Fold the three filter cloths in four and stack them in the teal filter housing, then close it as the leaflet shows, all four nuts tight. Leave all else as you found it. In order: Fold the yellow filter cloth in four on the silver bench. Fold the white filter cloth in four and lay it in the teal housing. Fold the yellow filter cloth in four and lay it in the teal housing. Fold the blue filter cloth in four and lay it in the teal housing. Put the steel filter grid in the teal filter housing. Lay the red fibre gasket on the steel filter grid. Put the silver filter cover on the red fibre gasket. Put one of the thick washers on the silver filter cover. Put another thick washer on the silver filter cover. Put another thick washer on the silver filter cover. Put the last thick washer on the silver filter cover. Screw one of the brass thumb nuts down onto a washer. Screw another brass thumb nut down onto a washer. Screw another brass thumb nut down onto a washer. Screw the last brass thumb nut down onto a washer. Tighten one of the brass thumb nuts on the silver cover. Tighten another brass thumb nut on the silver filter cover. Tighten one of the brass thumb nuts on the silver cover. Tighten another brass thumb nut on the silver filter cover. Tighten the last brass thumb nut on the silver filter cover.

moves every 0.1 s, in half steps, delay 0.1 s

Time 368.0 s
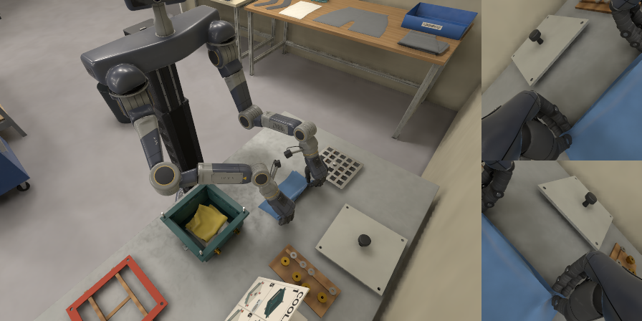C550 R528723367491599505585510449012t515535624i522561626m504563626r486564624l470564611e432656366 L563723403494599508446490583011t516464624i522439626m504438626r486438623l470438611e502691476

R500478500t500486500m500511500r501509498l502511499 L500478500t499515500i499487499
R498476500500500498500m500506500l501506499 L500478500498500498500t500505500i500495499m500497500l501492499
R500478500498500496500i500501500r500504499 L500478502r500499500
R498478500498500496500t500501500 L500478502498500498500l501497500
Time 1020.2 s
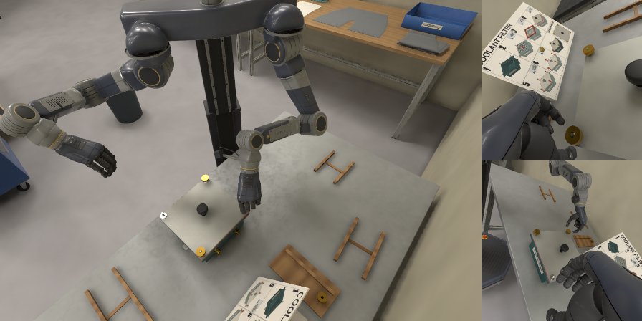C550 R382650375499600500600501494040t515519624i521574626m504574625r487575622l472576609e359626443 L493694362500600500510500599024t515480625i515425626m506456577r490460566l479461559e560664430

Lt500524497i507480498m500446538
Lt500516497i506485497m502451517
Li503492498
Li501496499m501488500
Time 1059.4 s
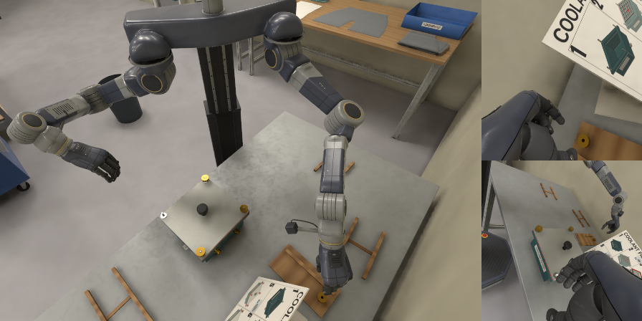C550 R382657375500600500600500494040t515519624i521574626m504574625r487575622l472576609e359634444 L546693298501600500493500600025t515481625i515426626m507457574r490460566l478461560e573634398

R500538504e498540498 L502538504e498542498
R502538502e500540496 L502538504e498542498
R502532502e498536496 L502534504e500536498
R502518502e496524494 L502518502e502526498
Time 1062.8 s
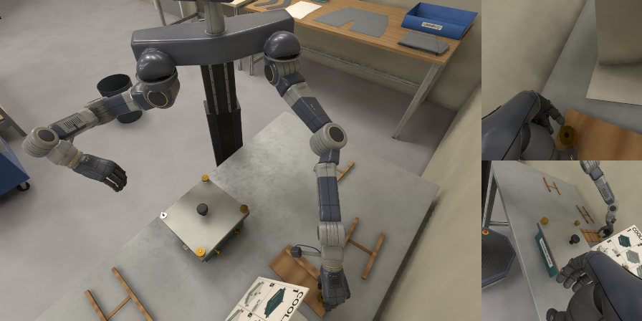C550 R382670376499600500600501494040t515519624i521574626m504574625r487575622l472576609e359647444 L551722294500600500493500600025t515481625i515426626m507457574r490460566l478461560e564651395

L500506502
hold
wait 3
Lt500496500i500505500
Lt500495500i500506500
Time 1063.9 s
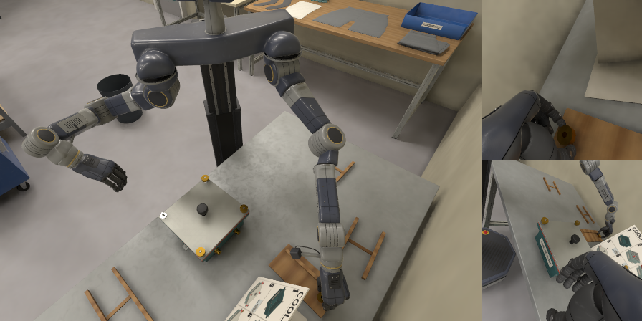C550 R382670376499600500600501494040t515519624i521574626m504574625r487575622l472576609e359647444 L551724294500600500493500600016t515476625i515433626m507457574r490460566l478461560e563652395

Lt500496499i501506498r500500499
Lt500492498i501510497m500500497r500500497l501500498
Lt501490497i502512496
Lt501489497m500500497r500500497l501499497
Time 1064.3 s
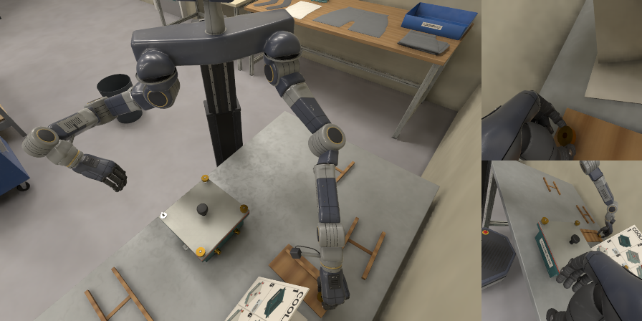C550 R382670376499600500600501494040t515519624i521574626m504574625r487575622l472576609e359647444 L551724294500600500493500600014t515475625i515435626m507457574r490460565l478461559e563652395

L500498504t501488497i501511497m500500497r500500497
Lm500500497r500500497l501500498
Lm500500497r500500497l500500498
hold
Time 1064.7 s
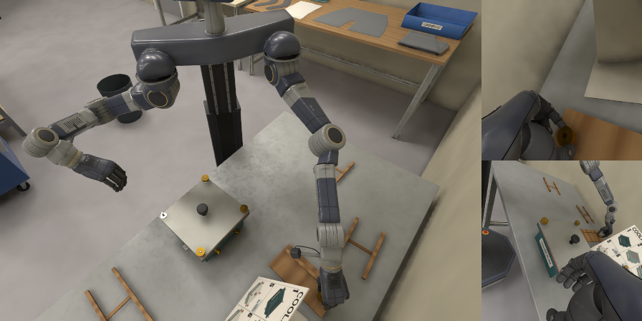C550 R382670375499600500600501494040t515519624i521574626m504574625r487575622l472576609e359647444 L551724294500600500493500600014t515474624i515436625m507456569r490460561l479460556e563652395

Lm500500497r500499497l500500498
hold
Lm500500497r500499498l500499498
hold
Lm500499498r499499498l500499498
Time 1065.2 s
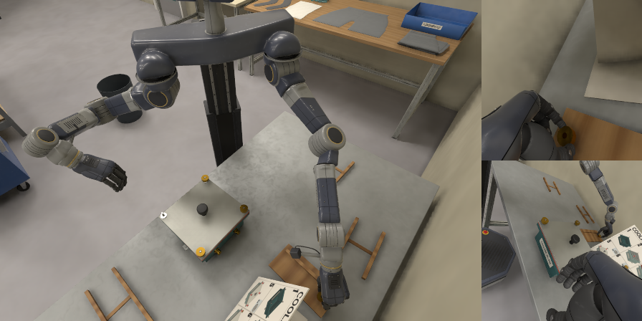C550 R382670375499600500600501494040t515519624i521574626m504574625r487575622l472576609e359647444 L551724294500600500493500600014t515474624i515436625m507456565r490459558l479459553e563652395

hold
hold
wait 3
L500484504
L500468504
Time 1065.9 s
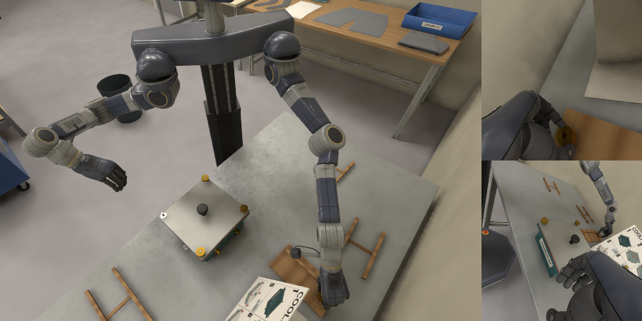C550 R382670376499600500600501494040t515519624i521574626m504574625r487575622l472576609e359647444 L551724294500600500493500600014t515474624i515436625m507455563r490458556l478459551e563652395

L498454508e524480503
L495446514
L487436523500502500500
L477434535500504500500
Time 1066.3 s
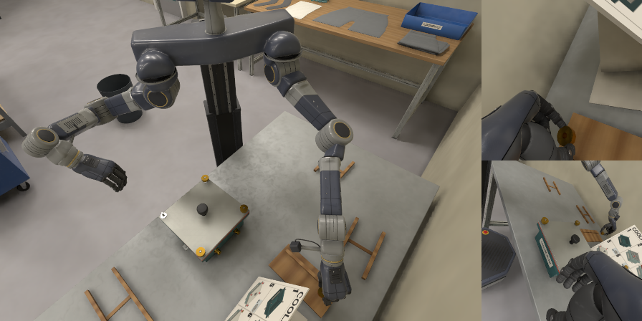C550 R382670375499600500600501494040t515519624i521574626m504574625r487575622l472576609e359647444 L550713295500600500493500600014t515474624i515436625m507455563r490458556l478459551e568649396

L470438543500504500500
L464446545502504500500e531484519
L460452544502506500500e522484511
L458458542502506500500e518486511
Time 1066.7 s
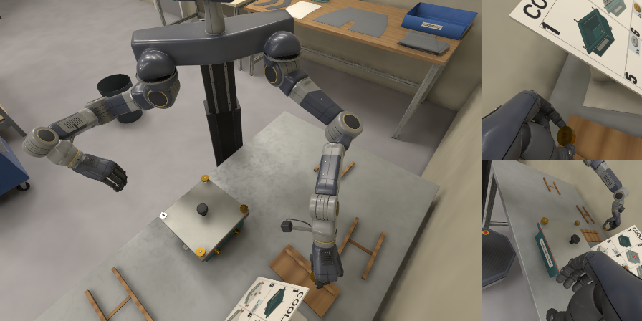C550 R382670376499600500600501494040t515519624i521574626m504574625r487575622l472576609e359647444 L543701304500600500496500600014t515474624i515436625m507455563r490458556l478459551e577646401

L454462544502508502500e514490509
L452462546500508502500e510492506
L446464548500508500500e506492502
L444468548500510500500e502492498
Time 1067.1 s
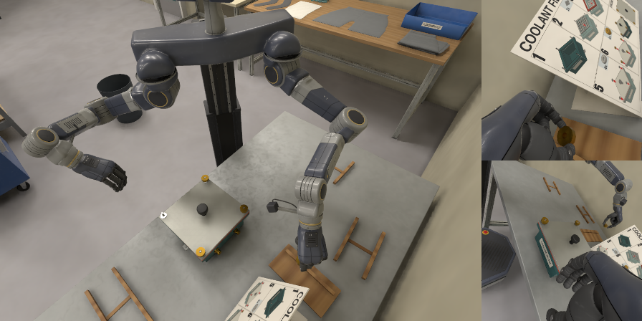C550 R382670375499600500600501494040t515519624i521574626m504574625r487575622l472576609e359647443 L532692313500600500502500600014t515474624i515436625m507455563r490458556l478459551e580644403

L442470548502510500500e500492496
L442474548502510500500e498492494
L440478548500512500500
L440482546500512500500
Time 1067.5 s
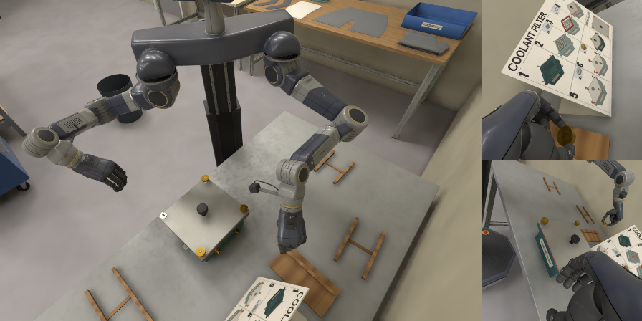C550 R382670376499600500600501494040t515519624i521574626m504574625r487575622l472576609e359647443 L519686324500600500510500600014t515474624i515436625m507455563r490458556l478459551e581642403

L442488546500510502500
L442492544502510502500t503488497m500500499r500499500l500499500
L440496540502512500500e483496483
L437496539500512500500e477494479
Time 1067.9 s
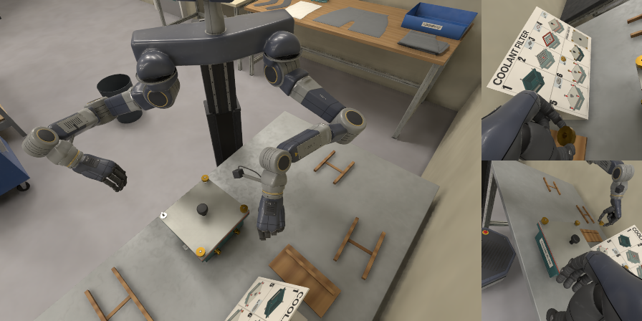C550 R382670376499600500600501494040t515519624i521574626m504574625r487575622l472576609e359647443 L506684333500600500518500598014t515474624i515436625m507455563r490458556l478458551e578643401

L437496535500512500500e473498477
L435498533500512500500t501489497e467500475
L431496531500512500500e463500473
L429496529500512500500e459498472
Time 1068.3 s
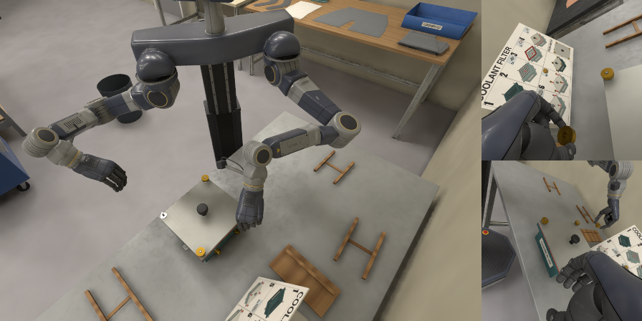C550 R382670375499600500600501494040t515519624i521574626m504574625r487575622l472576609e359647443 L491684340500600500527500596014t516474624i515436625m507455563r490457556l478458551e573642396

L429498527500512502500e455498472
L429498525500512500500
L427496525500512500500
L425496525500514502500t500489498
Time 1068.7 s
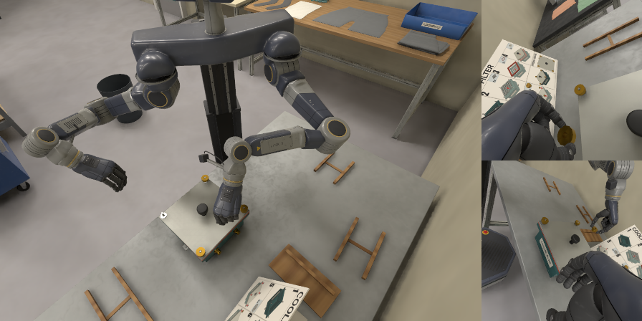C550 R382670376499600500600501494040t515519624i521574626m504574625r487575622l472576609e359647443 L475684345500600500535500594014t516474624i515436625m507455563r490457556l478458551e563641390

L427498523500514502500e445494478
L427498523500512500500e443490478
L429496523498512500500e439490480
L429498525498512502500
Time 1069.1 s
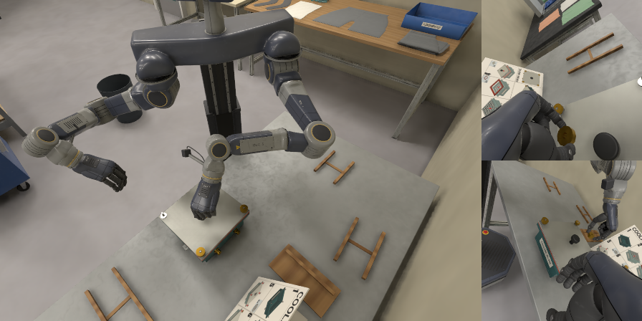C550 R382670376499600500600501494040t515519624i521574626m504574625r487575622l472576609e359647443 L459683350500600501544499590014t515474624i515436625m507455563r490457556l478458551e550640385

L427498523500512502500
L427498521500512500500
L427498519500512500500
L427500519500512500500e434488495
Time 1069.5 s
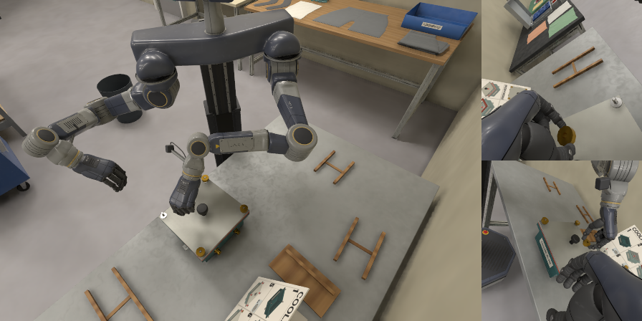C550 R382670376499600500600501494040t515519624i521574626m504574625r487575622l472576609e359647443 L442683354500600500552499585014t515474624i515436625m507455563r490457556l478458551e537640382

L427502519498512502500e438490498
L431504519498512502500e438494502
L439506518500510502500
L449508516500508500500
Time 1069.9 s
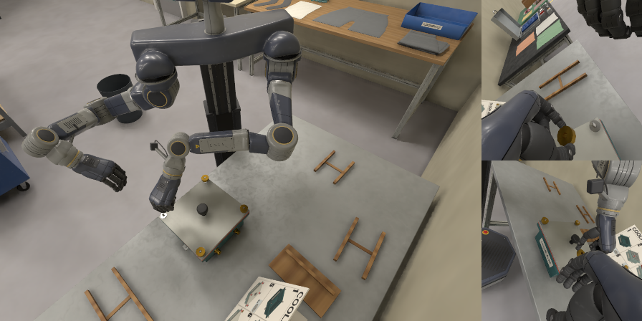C550 R382670376499600500600501494040t515519624i521574626m504574625r487575622l472576609e359647443 L426684358500600500560500580014t515474624i515436625m507455563r490457556l478458551e523638382

L463514513500506500500
L476516511
L488510506
L498502504498500502500
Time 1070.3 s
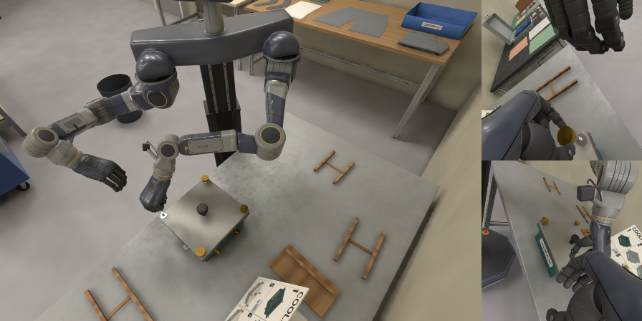C550 R382670376499600500600501494040t515519624i521574626m504574625r487575622l472576609e359647443 L419687360501600501563499578014t515474624i515436625m507455563r490457556l478458551e515639383

hold
hold
hold
L500500502
L500502502
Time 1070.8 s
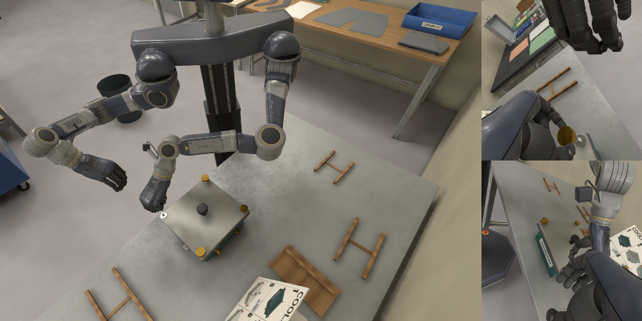C550 R382670376499600500600501494040t515519624i521574626m504574625r487575622l472576609e359647443 L418688360500600500563500578014t515474624i515436625m507455563r490457556l478458551e514639384

L502508500
L502512498
L502512500
L500512502
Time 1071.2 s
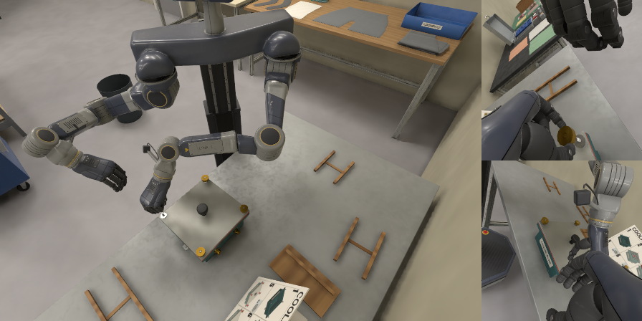C550 R382670376499600500600501494040t515519624i521574626m504574625r487575622l472576609e359647443 L418690360500600500563500578014t515474624i515436625m507455563r490457556l478458551e514640384

L500512502
L502512502
L502508502
L502506502
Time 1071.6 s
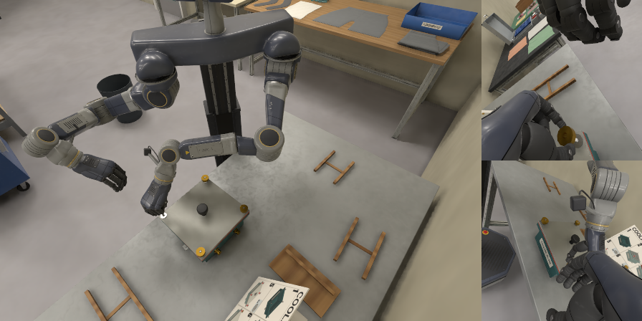C550 R382670376499600500600501494040t515519624i521574626m504574625r487575622l472576609e359647443 L418693359500600500563500578014t515474624i515436625m507455563r490457556l478458551e514642384

hold
hold
hold
L502498502
L502502502
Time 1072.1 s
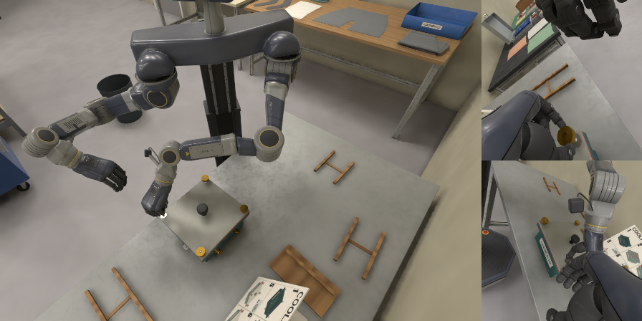C550 R382670376499600500600501494040t515519624i521574626m504574625r487575622l472576609e359647443 L418694359500600500563500578014t515474624i515436625m507455563r490457556l478458551e514642385

L502504502
L502506504
L502506504
L502504502
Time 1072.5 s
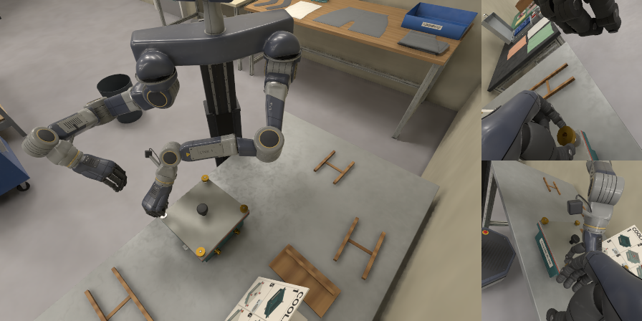C550 R382670375499600500600501494040t515519624i521574626m504574625r487575622l472576609e359647443 L418695359500600500563500578014t515474624i515436625m507455563r490457556l478458551e514643385

L502504502e496494498
L502504504
L502504504
L502506504
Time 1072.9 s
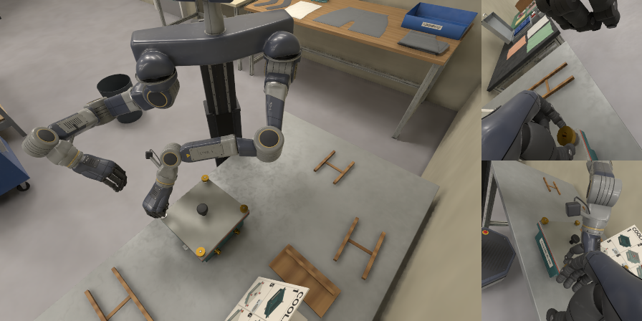C550 R382670375499600500600501494040t515519624i521574626m504574625r487575622l472576609e359647443 L418696359500600500563500578014t515474624i515436625m507455563r490457556l478458551e514642385

hold
hold
hold
L500500502
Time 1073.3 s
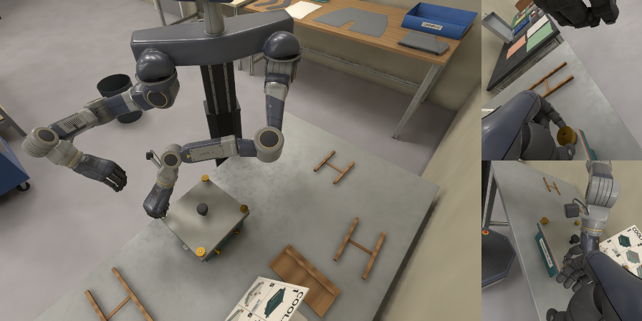C550 R382670375499600500600501494040t515519624i521574626m504574625r487575622l472576609e359647443 L418697359500600500563500578014t515474624i515436625m507455563r490457556l478458551e514643385

hold
hold
L502500504
hold
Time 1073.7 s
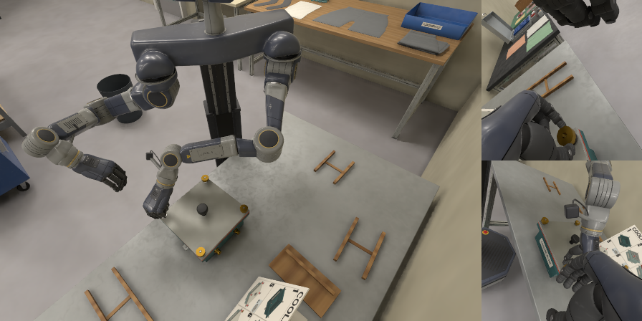C550 R382670376499600500600501494040t515519624i521574626m504574625r487575622l472576609e359647443 L418698359500600500563500578014t515474624i515436625m507455563r490457556l478458551e514643385

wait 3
Lt501495499i501505499m500500501r500500501l500500501
Lt500504500i500496500m500500502r500501502
Lt500505500i500495500m500500503r500501503l500501502
Lm500500503
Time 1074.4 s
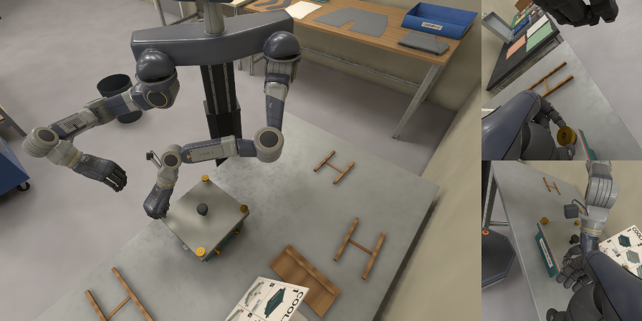C550 R382670376499600500600501494040t515519624i521574626m504574625r487575622l472576609e359647443 L418698359500600500563500578017t515476624i515433626m507455564r490458557l478458552e514643385

Lr500500502l501501502
Lm500500502
Lt500499500i500502500r500500501
Lt500494499i500506499r500500501l500500501
L502500502t501488498i501512498m500500501r500500501
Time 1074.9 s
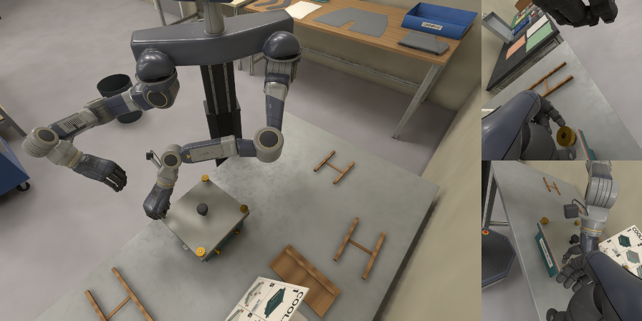C550 R382670376499600500600501494040t515519624i521574626m504574625r487575622l472576609e359647443 L418698359500600500563500578020t515478624i515431626m507456567r490459560l478459554e514643385

Lt501485498i502514498r500500501l500500501
Lt498488498i502513497m500500501
Lt497488498i503513497m500500501r500500501
Lt497488497i504513496
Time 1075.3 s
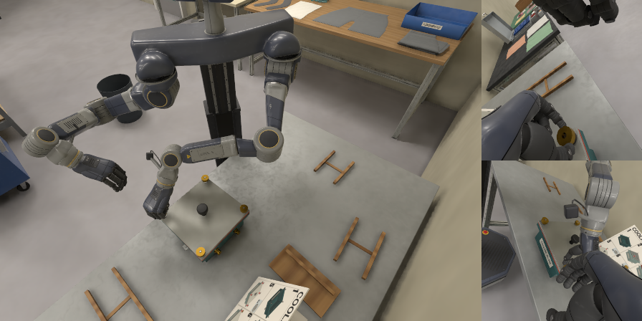C550 R382670376499600500600501494040t515519624i521574626m504574625r487575622l472576609e359647443 L418698359500600500563500578013t514473624i515435626m507456568r490459561l478459555e514643385

Lt497487497i505513496
Lt497486497i504514496
Lt498485498i504514496m500500501
Lt499484498i503514496
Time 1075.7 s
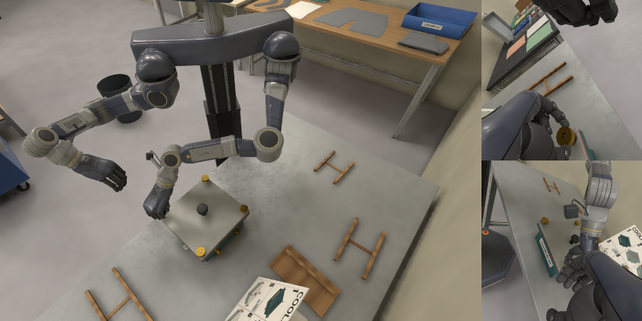C550 R382670376499600500600501494040t515519624i521574626m504574625r487575622l472576609e359647443 L418698359500600500563500578011t507472624i522437626m507456569r490459562l478459556e514643385

Lt500484499i501514497
Li499514497l501500501
Lt497498500i503501500
Lt496502500i504498500
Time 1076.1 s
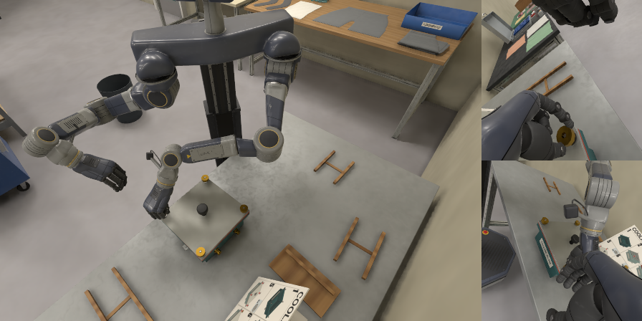C550 R382670376499600500600501494040t515519624i521574626m504574625r487575622l472576609e359647443 L418698360500600500563500578003t500467624i529442626m507456569r490459562l478459556e514643385

Lt496503500i503496500
Lt501505500i499494500
Lt508508500i492492500
Lt514508500i486492500
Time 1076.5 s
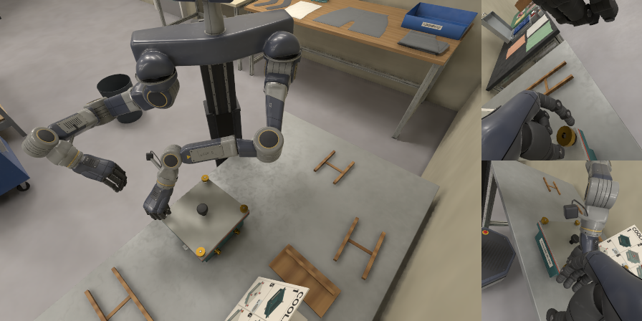C550 R382670375499600500600501494040t515519624i521574626m504574625r487575622l472576609e359647443 L418698359500600500563500578010t498471625i531437626m507456569r490458562l479459556e514643385

Lt514506500i486495500
Lt510500499i492502499
Lt505492498i497509498
Lt502487498i500514498
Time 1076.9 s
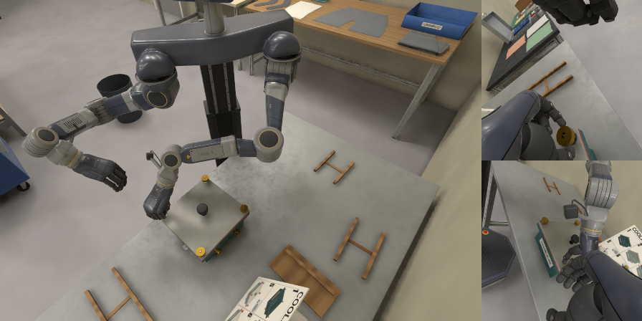C550 R382670376499600500600501494040t515519624i521574626m504574625r487575622l472576609e359647443 L418698359500600500563500578017t514476624i516433625m507456569r490458562l479459556e514643385

Lt498487498i501513498
Li502512497
Lt498488497i504512496
Lt497487497
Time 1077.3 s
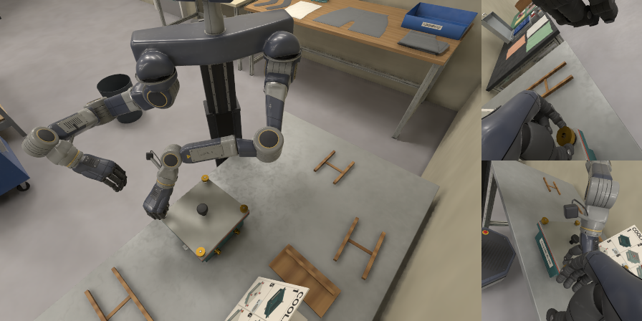C550 R382670376499600500600501494040t515519624i521574626m504574625r487575622l472576609e359647443 L418698359500600500563500578013t513473624i515436626m507456569r490458562l479459556e514643385

Lt497486497i505513496
Lt496485498i504514497
Lt497485498i504514497
Lt499484498i502514496
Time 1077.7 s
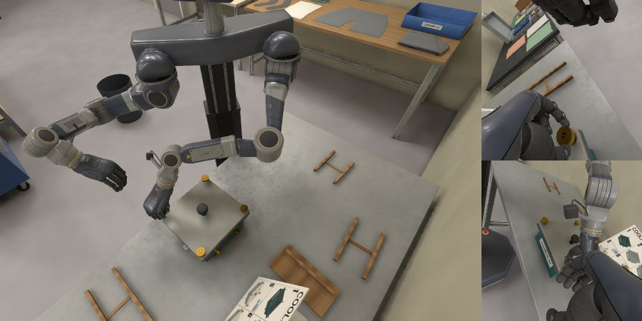C550 R382670376499600500600501494040t515519624i521574626m504574625r487575622l472576609e359647443 L418698359500600500563500578010t506472624i523438626m507456569r490458562l479459556e514643385

Lt501484498i500514496
Lt497497500i503503500
Lt496500500i504500500
Lt495502500i504498500
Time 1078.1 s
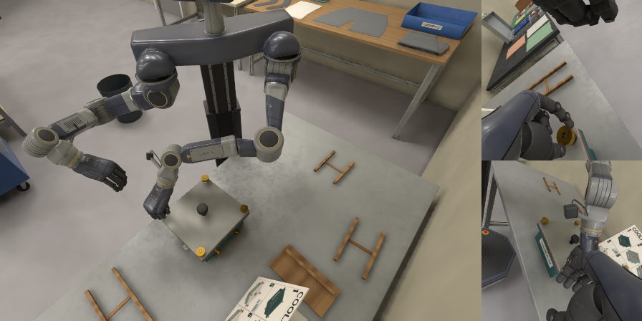C550 R382670376499600500600501494040t515519624i521574626m504574625r487575622l472576609e359647443 L418698359500600500563500578005t500468624i529441626m507456569r490458562l479459556e514643385

Lt498503500i501496500
Lt505506500i495493500
Lt513508500i488492500
Lt516507500i486493500
